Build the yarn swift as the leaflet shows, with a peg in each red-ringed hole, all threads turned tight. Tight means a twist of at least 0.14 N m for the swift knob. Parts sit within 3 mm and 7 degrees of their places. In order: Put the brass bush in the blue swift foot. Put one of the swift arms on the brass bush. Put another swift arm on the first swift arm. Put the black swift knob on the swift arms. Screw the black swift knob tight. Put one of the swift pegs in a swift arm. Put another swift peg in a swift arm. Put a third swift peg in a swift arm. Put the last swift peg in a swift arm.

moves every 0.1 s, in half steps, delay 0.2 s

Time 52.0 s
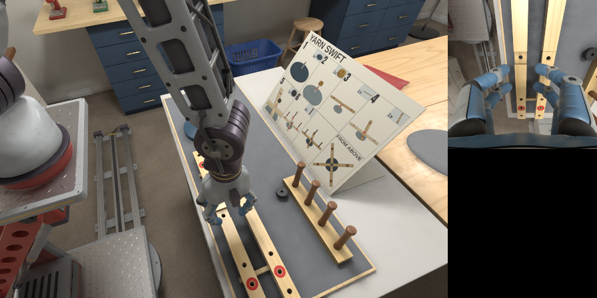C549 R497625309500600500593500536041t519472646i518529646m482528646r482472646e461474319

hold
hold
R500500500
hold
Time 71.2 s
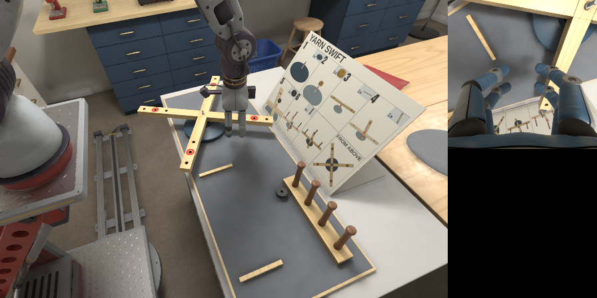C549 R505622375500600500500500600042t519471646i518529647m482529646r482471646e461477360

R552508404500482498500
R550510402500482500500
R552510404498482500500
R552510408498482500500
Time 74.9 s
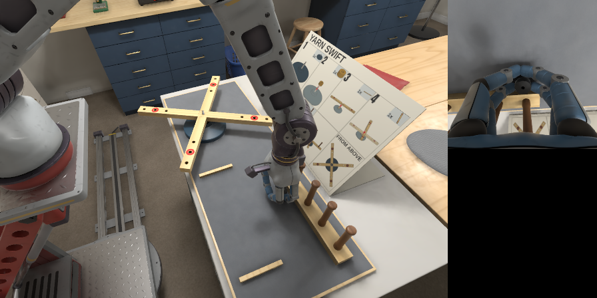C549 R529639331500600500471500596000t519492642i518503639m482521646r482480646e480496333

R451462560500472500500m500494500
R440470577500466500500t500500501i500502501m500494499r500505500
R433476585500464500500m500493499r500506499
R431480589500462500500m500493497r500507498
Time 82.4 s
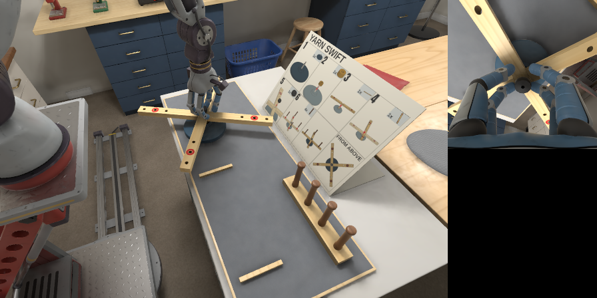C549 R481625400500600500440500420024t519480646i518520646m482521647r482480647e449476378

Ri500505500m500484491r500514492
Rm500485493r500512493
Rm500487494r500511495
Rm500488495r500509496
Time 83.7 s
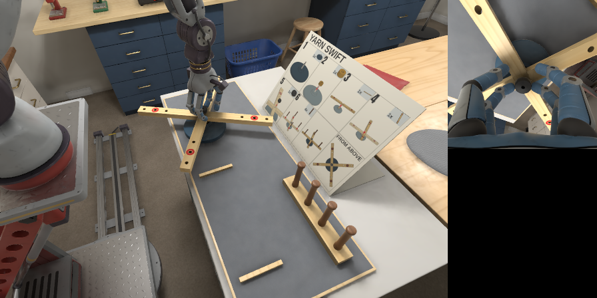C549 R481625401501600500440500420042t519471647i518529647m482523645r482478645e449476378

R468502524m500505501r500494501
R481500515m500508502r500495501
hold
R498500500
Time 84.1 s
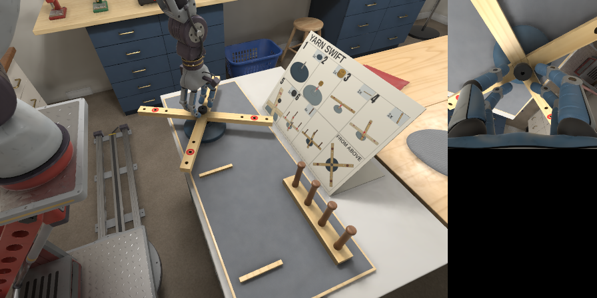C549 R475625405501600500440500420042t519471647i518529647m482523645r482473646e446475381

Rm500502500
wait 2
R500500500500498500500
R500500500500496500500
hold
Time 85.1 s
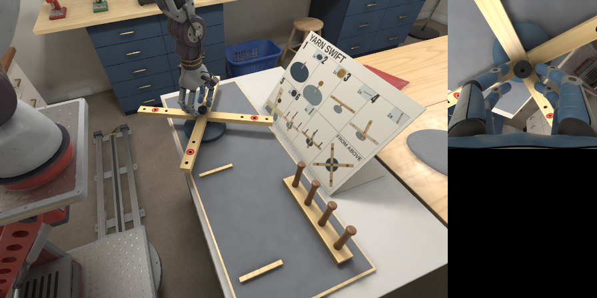C549 R474625405500600500442500418042t519471647i518529647m482529646r482471646e445475381

R497500482500386500500
R501500482500380500500
R503500482500378500500
R507500483500376500500
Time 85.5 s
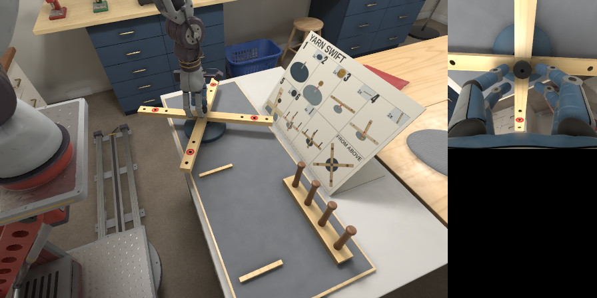C549 R474625403500600500500500400042t519471647i518529647m482529646r482471646e445474380

R511500485500376500500
R515500489500376500500
R517500491500378500500
R518500495500378500500
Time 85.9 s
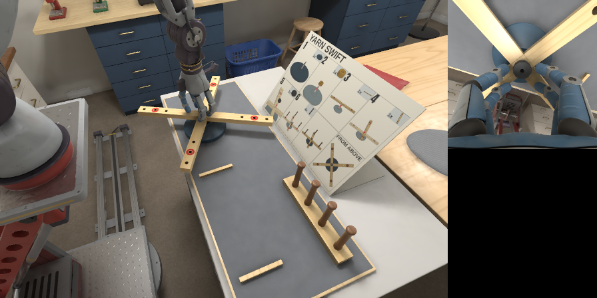C549 R475625399500600500575500434042t519471647i518529647m482529646r482471646e447474378

R520500500500378500500
R520500506500376500500
R517500507500376500500
R513500511500376500500
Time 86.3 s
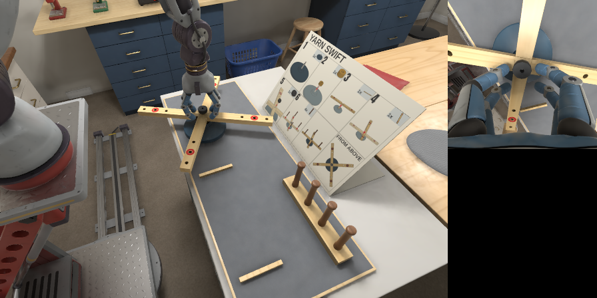C549 R479625398500600500599500513042t519471647i518529647m482529646r482471646e448475377

R511500513500378498500
R509500517500378498500
R507500519500378500500
R502500520500378500500
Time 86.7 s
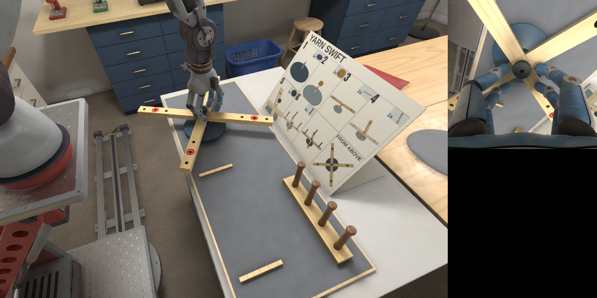C549 R482625400500600500555500584042t519471647i518529647m482529646r482471646e449476377

R497500518500378500500
R493500517500376500500
R489500515500376500500
R487500513500378500500
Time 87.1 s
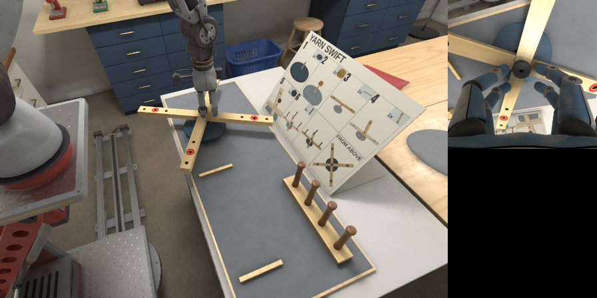C549 R482625404500600500473500596042t519471647i518529647m482529646r482471646e449477379

R485500511500380500500
R485500507500390500500
R486500503500408500500
R490500501500444500500
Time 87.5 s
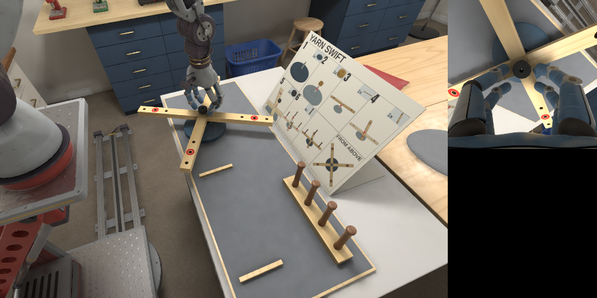C549 R480625407500600500410500544042t519471647i518529647m482529646r482471646e447477381

hold
R500500500500496500500
hold
hold
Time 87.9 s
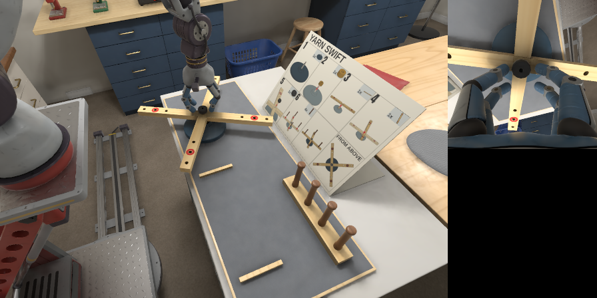C549 R478625407500600500400500501042t519471647i518529647m482529646r482471646e446476382

R500500500500504500500t500504500i500497500m500497500r500503500
Rt500507500i500493500m500493500r500507500
R500500500500504500500t500505500i500490500m500490500r500510500
Rt500505500i500495500m500495500r500505500
Rt499500500i500495500m500495500r500505500
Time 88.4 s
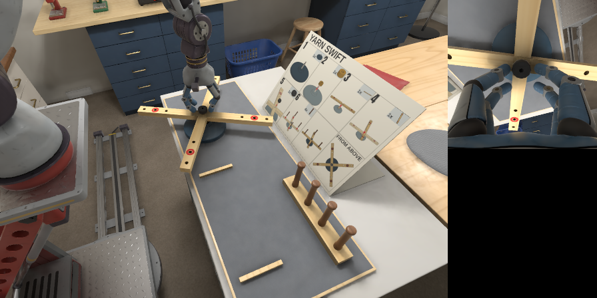C549 R478625407500600500400500503036t519475647i518527647m482527646r482474646e446476382

R502500500500506500500t500508497i500491497m500492497r500508497
R506500498500536500500t500520492i500473488m500475489r500525489
R512500497500572500500t500530486i500461478m500464479r500536479
R514500495500600500500t500528487i500462479m500473484r500527484
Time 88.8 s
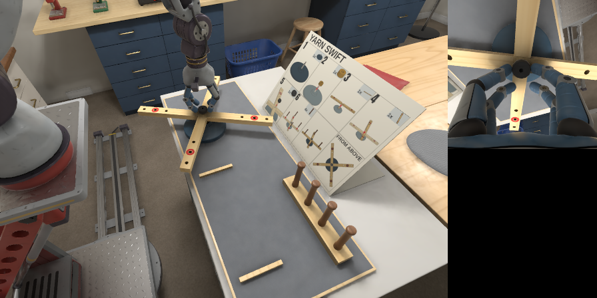C549 R478625407500600500400500505029t518477647i518521647m482519646r482482646e446476382

R515498491500614500500t500526489i500464482m500482491r500518491
R513498489500620500500t500523491i500468485m500485494r500514494
R511498485500624500500t500521492i500470487m500488495r500512495
R507500483500624500500t500519493i500473489m500490496r500510496
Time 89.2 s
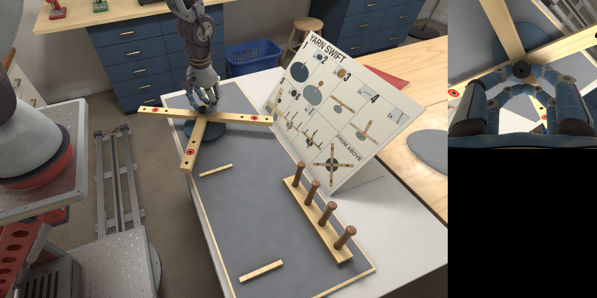C549 R481625406500600500421500561025t518479646i518520646m482505640r482495640e448477381

R503500482500624500500t501517494i500476491m500493497r500507497
R499500482500622500500t501515495i500479492m500495498r500505498
R495500482500622500500t501514496i499481493m500497499r500503499
R491500483500622500500t500512496i499483494m500499499r500501499
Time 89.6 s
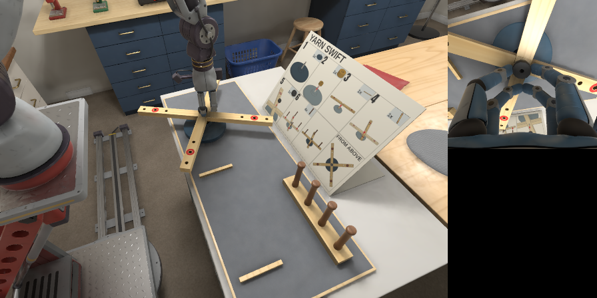C549 R482625403500600500495500600026t518479646i518520646m482506642r482494642e449476379

R487500485500624500500t500511497i499485495m500501500r500499500
R485500487500624500500t500509497i499487496m500502501r500498501
R483500491500622500500i499488496m500503501r500497501
R480500494500622500500t500508497i499488496
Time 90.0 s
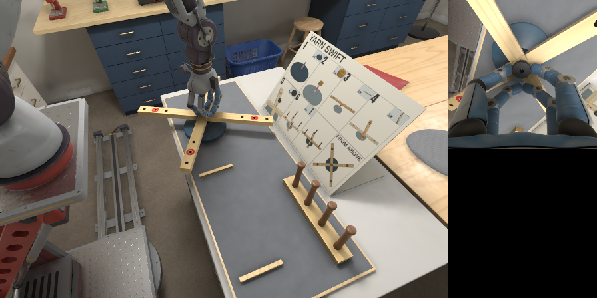C549 R481625399500600500572500570026t518478647i518521647m482507642r482493642e449476377

R480500498500622500500i499488497r500498501
R480500502500624500500i499487496
R481500507500624500500t501509497i499484494m500498499r500502499
R483500511500624500500t501510497i499483494m500497499r500503499
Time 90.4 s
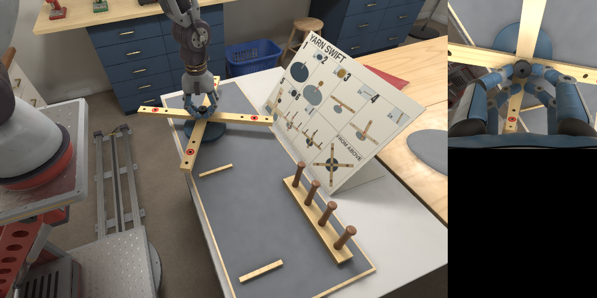C549 R477625398500600500600500492027t518479647i518522647m482510643r482490643e448474377

R487500513500622500500i499483494
R489500517502622500500i499484495
R493500517502622500500i499484495
R496500520500624500500t500509497i499485495m500501500
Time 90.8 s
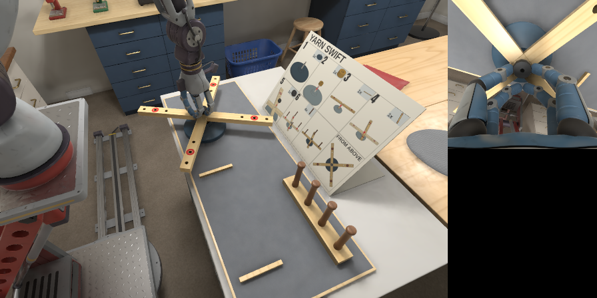C549 R474625400500600500559500420027t519479647i518521647m482508642r482492643e446474379

R500500520500620500500i499486495r500499500
R505500516500610500500t500508498i499487496m500502501r500498501
R505500512500592500500i499487496m500502501
R503500508500558500500i499487496
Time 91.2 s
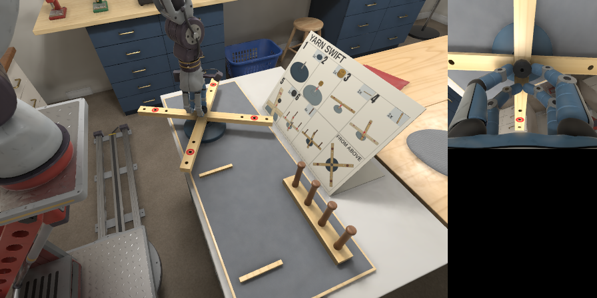C549 R473625404500600500479500402027t519479647i518521647m482508642r482492643e445475381

Ri499488496r500499500
Rt500507497i498489496m500502500r500498500
Rt500507498i498489497m500502501
Ri498490497
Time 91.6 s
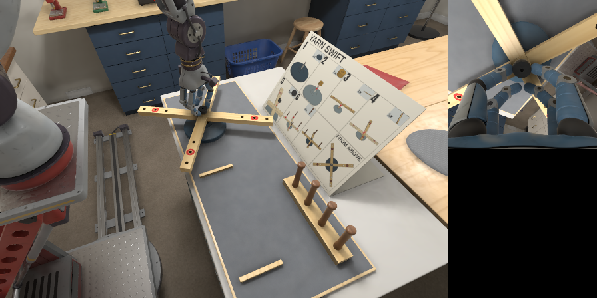C549 R474625405500600500439500420027t519478647i518521647m482510643r482491643e445475382

R500500500t500504499i499495499
R500500500500496500500t500501500i500499500m500499499r500501500
Rt500499500i500501500m500499499
Rm500500499r500499500
R498500498500480500500t500499500i500501500m500501500
R497500492500446500500t500499500m500502500r500498500
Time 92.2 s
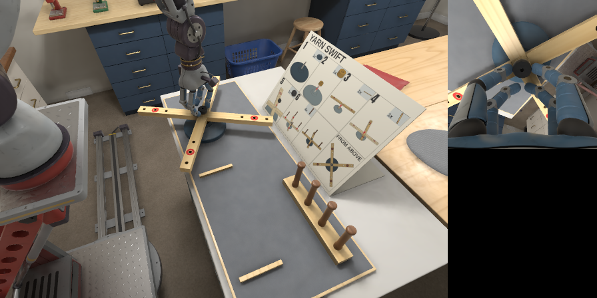C549 R474625405500600500441500419030t519477647i518523647m482511643r482490643e445475382

R495500486500412500500t500495500i500505500m500506501r500494501
R497500484500392500500t500493499i500508499m500514502r500486502
R499500482500382500500i500506499m500515502r500485502
R503500482500378500500t500498500i500502500m500512502r500488502
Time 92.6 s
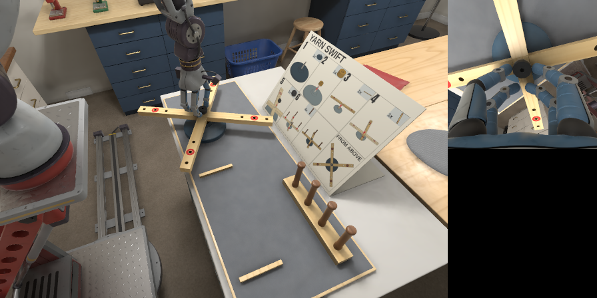C549 R474625404500600500470500405034t519475647i518524647m482513643r482487644e445475381

R505500482500376500500
R509500485500376500500m500503501r500497501
R513500487500378500500m500502501
R517500489500378500500
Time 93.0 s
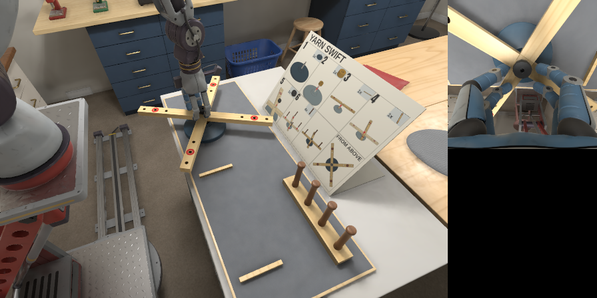C549 R474625400500600500551500414044t519470647i518530647m482528646r482472646e446474379

R519500493500376500500r500499500
R518500497500376500500
R520500504500378500500
R518500505500378500500
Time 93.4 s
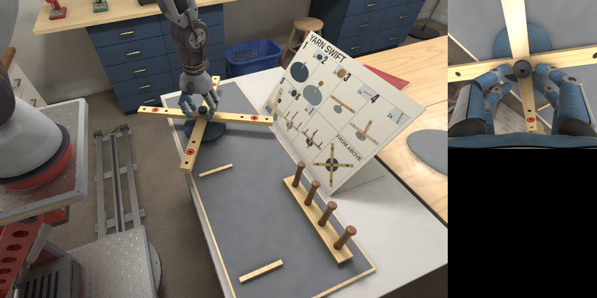C549 R477625398500600500598500482043t519470647i518529647m482529647r482471647e448474377

R515500509500378500500
R513500513500376500500
R511500517500376500500
R509500517500378500500
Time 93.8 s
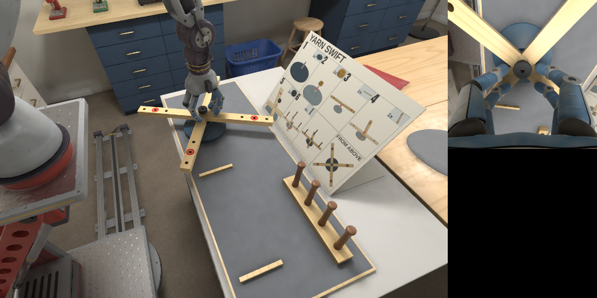C549 R480625399500600500579500562043t519470647i518529647m482530647r482471647e449475377

R505500518500378500500
R501500518500378500500
R495500518500376500500
R491500517500376500500
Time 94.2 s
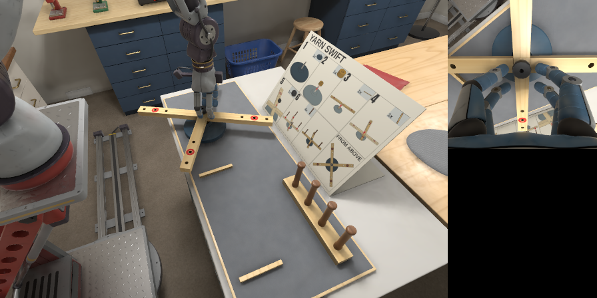C549 R482625402500600500505500600043t519470647i518529647m482530647r482470647e449477379

R489500515500378500500
R487500513500378500500
R485500509502384500500
R484500505502396500500
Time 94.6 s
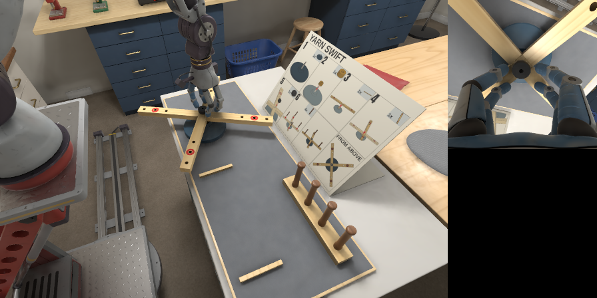C549 R481625406500600500428500569043t519470647i518529647m482530647r482470647e448477381

R488500501500426500500
R494500502500462500500
hold
hold
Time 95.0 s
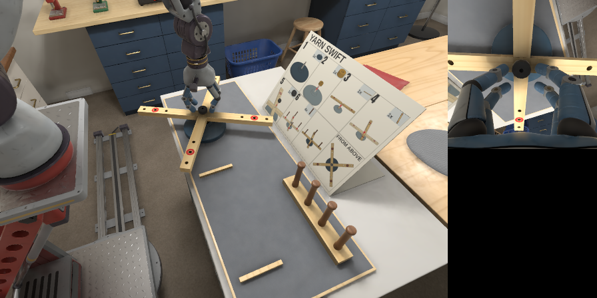C549 R478625407500600500400500506043t519470647i518529647m482530647r482470647e447476382

hold
R500500498500502500500t500504500i500496500m500496500r500503500
R500500498500504500500t500508500i500493500m500493500r500507500
Rt500506500i500495500m500490500r500510500
Rt500506500i500494500m500495500r500505500
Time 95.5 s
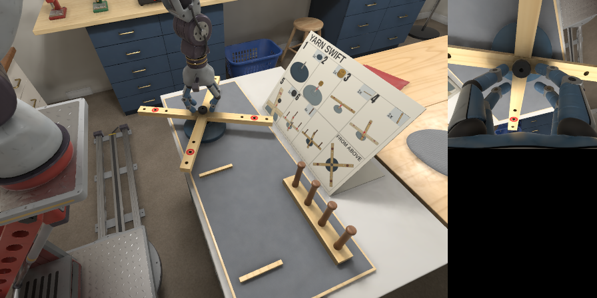C549 R478625407500600500400500502042t519471647i518529647m482529647r482471647e447476382

Rt500501500i500494500m500495500r500505500
R500500500500506500500t500508497i500490497m500491497r500509497
R506500500500538500500t500517493i500479491m500479491r500521491
R512500499500572500500t500524490i500471486m500473486r500527487
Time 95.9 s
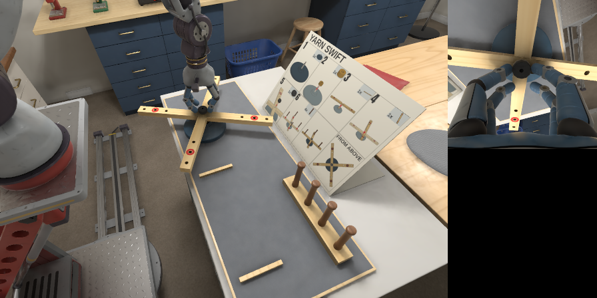C549 R478625407500600500400500503030t519477647i518522647m482521647r482479647e447476382

R514500495500600500500t500522491i500473487m500481490r500518491
R515500491500614500500t500521492i500473488m500489495r500511495
R513500489498622500500t500519493i500475490m500491497r500509497
R511500485498624500500t500518494i500477491m500492498r500507498
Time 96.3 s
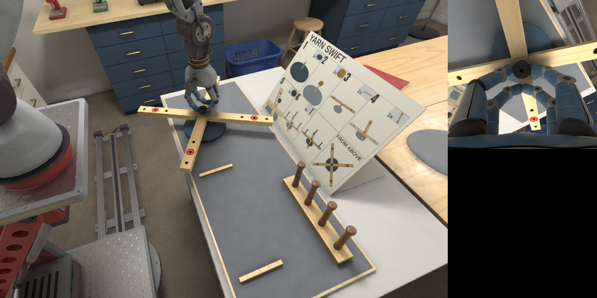C549 R480625407500600500410500544026t519479646i518520646m482505640r482494640e448477381

R507500483500624500500t500517494i500478492m500494498r500506498
R503498482500622500500t500516495i500480493m500495498r500504498
R499500482500622500500t500513496i500483494m500498499r500502499
R495500482500624500500t500512496i500485495m500501500r500499500
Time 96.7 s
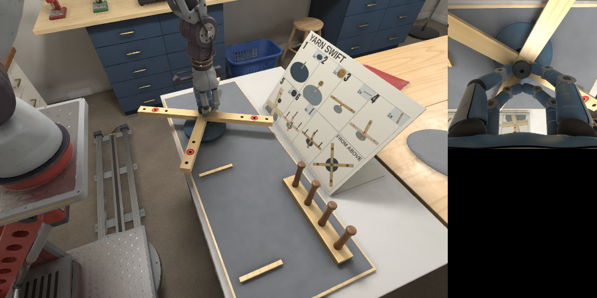C549 R482625404500600500474500596026t518479647i518521646m482506642r482494642e449477380

R491500481500624500500t500510497i500487496m500502501r500498501
R489500485500622500500t500509497i500489496m500503501r500497501
R485500489500622500500t501508498i500489497m500503502r500497502
R483500491500624500500t501507498i500490497m500503501r500497501
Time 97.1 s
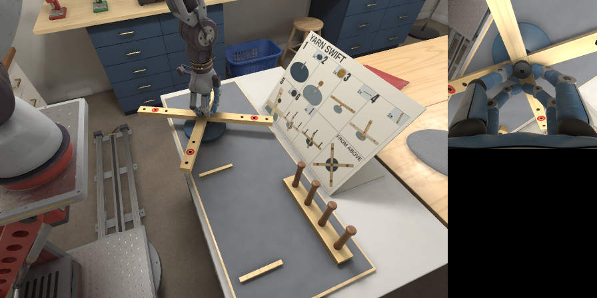C549 R482625400500600500555500583027t518479647i518521647m482507642r482492642e449476378

R482500495500624500500
R480500498500622500500m500502500r500498500
R480500502500622500500i499490497
R481500507500624500500t500507498
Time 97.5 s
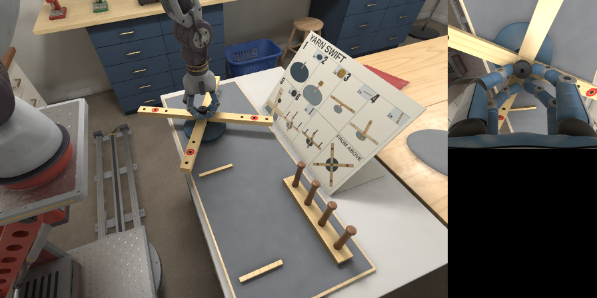C549 R478625398500600500599500513027t519479647i518522647m482510644r482489644e448475377

R483500511500624500500t500508498i499487496m500499500r500502500
R487500513500622500500t500509497i499486495m500497499r500503499
R489500515500622500500i499485495
R493500517500624500500t500508497i499487496m500499500r500501500
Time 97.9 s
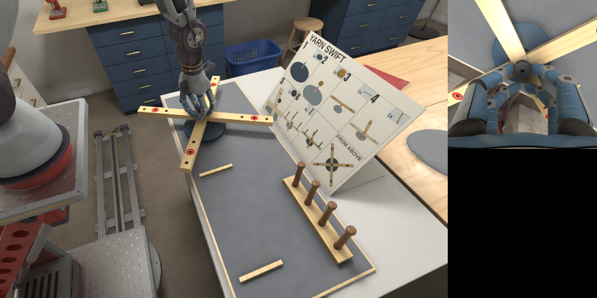C549 R475625399500600500575500434027t519479647i518522647m482511644r482488644e447474378

R497500518500624500500t500507498i499489497m500501501r500498501
R501500518500620500500t500506498i499490497m500503501
R503500516500610500500r500497501
R505500512500592500500i499491498
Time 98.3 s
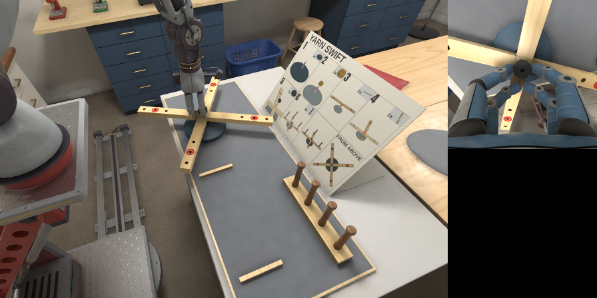C549 R473625403500600500500500400027t519479647i518522647m482509644r482490643e445474380

R503500508500558500500i499490497
Rt500508497i499489496m500499499r500501499
Rt500509497i499488496m500497499r500503499
Rt500510497i499487496
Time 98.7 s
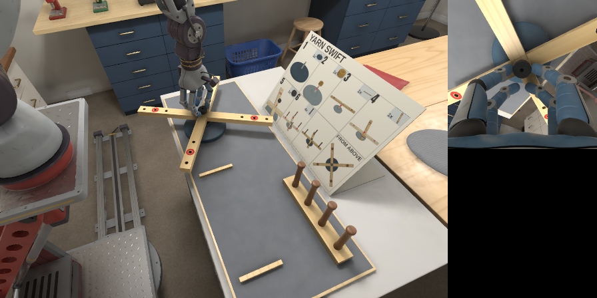C549 R474625405500600500441500419027t519478647i518521647m482512644r482487644e445475382

R500500500t500512496i499485495m500495498r500505498
Rt500506498i500492497m500499499r500502499
R500500500500496500500t500499500i500500501m500502501r500498501
Ri500501500m500504501r500496501
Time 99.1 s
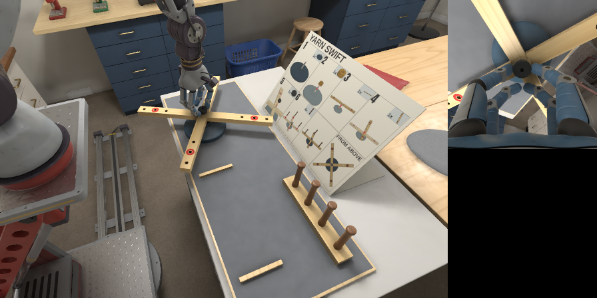C549 R474625405500600500440500420026t519479647i518521646m482508642r482491643e445475382

Rt500499500m500504501r500496501
R498500498500480500500t500499500i500501500r500497501
R497500492500446500500t500499500i500501500m500503501r500497501
R495500486500412500500t500495500i500505500m500506501r500494501
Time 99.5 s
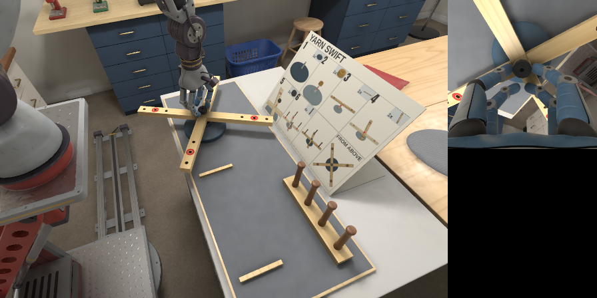C549 R474625405500600500442500419030t519477647i518523647m482511643r482488644e445475382

R495500484500392500500t500493500i500508500m500514502r500487502
R499500482500382500500t500495500i500506500m500514502r500487502
R503500482500378500500i500502500m500511502r500489502
R507500483500376500500m500506501
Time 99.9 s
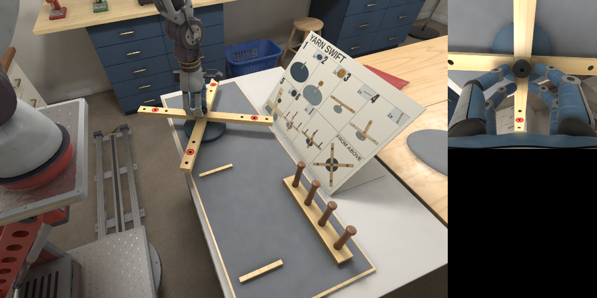C549 R473625403500600500500500400042t519471647i518529647m482520645r482479645e445475381

R509500485500376500500
R513500487500376500500
R517500489500378500500r500499500
R519500493500378500500
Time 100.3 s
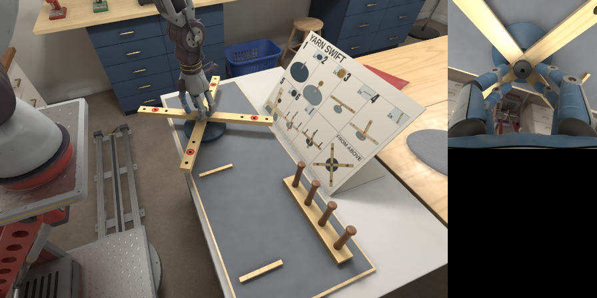C549 R475625399500600500575500434044t519470647i518530647m482528646r482472647e446474379

R518500497500378500500
R518500503500376500500
R518500505500376500500
R517500509500378500500
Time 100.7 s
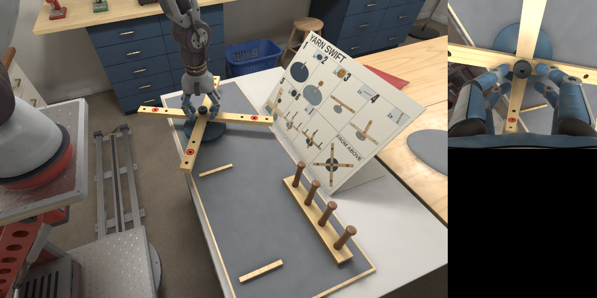C549 R478625398500600500599500513043t519470647i518530647m482529646r482471647e448475377

R515500513500378500500
R511500517500378500500
R507500517500376500500
R505500518500376500500
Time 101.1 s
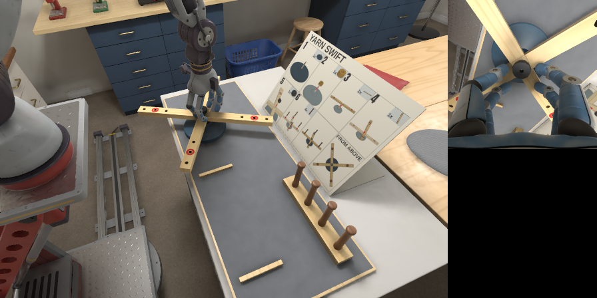C549 R482625400500600500555500583043t519470647i518530647m482529646r482471647e449476377

R501500518500378500500
R495500518500378500500
R491500517500378500500
R487500515500376500500
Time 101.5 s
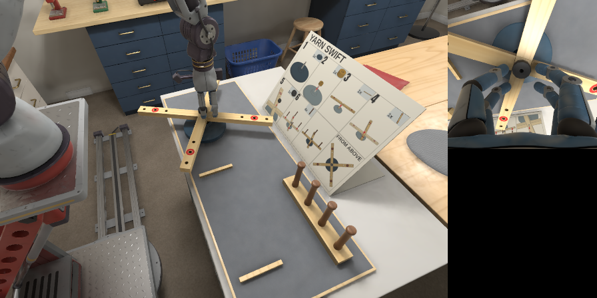C549 R482625404500600500473500596043t519470647i518530647m482529646r482471647e449477379

R485500513500378500500
R485500509500384500500
R486500505500396500500
R488500501500424500500
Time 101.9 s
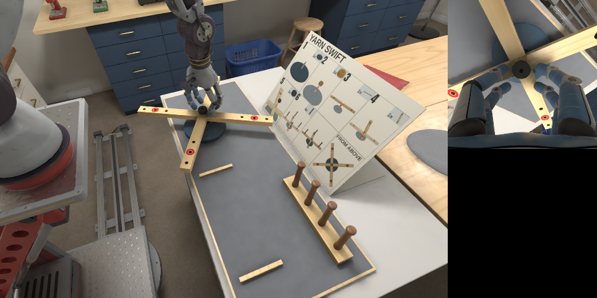C549 R480625407500600500410500544043t519470647i518530647m482529646r482471647e448477381

R494500500500462500500
hold
hold
R500500500
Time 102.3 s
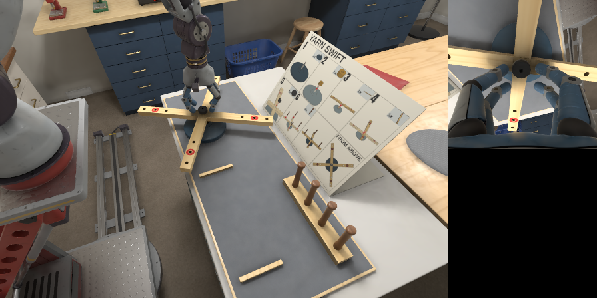C549 R478625407500600500400500501043t519470647i518530647m482529646r482471647e447476382

Rt500503500i500497500m500499501r500502500
R500500500500502500500t500506500i500494500m500495501r500506500
R500500500500504500500t500506500m500492500r500509500
Rt500506500i500494500m500494500r500505500
Rt500506500i500494500m500494500r500506500
